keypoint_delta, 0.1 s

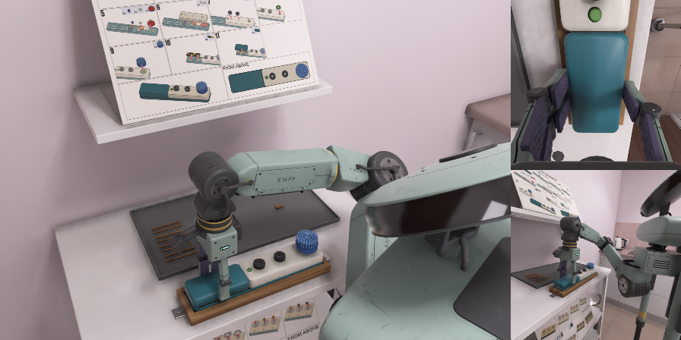R -66 697 659, -1 100 0, 46 1 -89, 57. Base. Camera 1611, 1 55 83, 100 -1 0

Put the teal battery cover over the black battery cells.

R499503501503500495498500505 B500500500
